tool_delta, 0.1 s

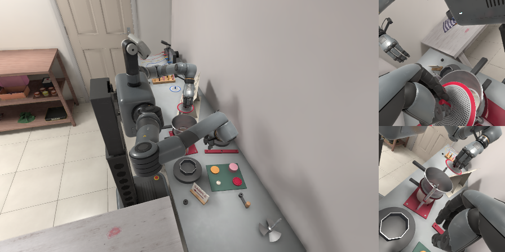R 159 726 641, 0 100 0, -25 0 97, 18, tips 17 30 123, 25 64 124, 6 64 124, -14 64 121. L 36 734 985, 0 100 -2, -4 2 100, 4, tips 17 -35 123, 24 -57 125, 6 -55 125, -13 -50 121. Base. Camera 1023, 6 68 73, 100 -8 0

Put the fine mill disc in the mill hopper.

R500500500500500500500t500500500i500501500m500500500r501499500 L502460520501500515496t503482494i499512495m500507497r500499500 B500500500
